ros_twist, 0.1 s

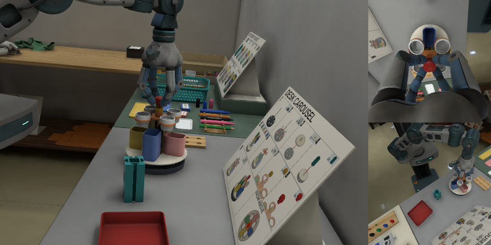R 511 230 196, 0 0 -100, -71 70 0, 26, tips 0 -23 156, 23 0 157, 0 22 157, -22 0 157. Camera 808 -699 470, -22 92 -33, 96 26 8

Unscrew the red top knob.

twist: {linear: {x: 0.000, y: 0.004, z: 0.000}, angular: {x: 0.01, y: 0.01, z: 2.07}}
gripper: {position: 0.012}
thumb: {thumb_x: 0.000, thumb_y: -0.055, thumb_z: 0.025}
index: {index_x: 0.090, index_y: 0.000, index_z: 0.045}
middle: {middle_x: 0.000, middle_y: 0.095, middle_z: 0.045}
ring: {ring_x: -0.096, ring_y: 0.000, ring_z: 0.045}
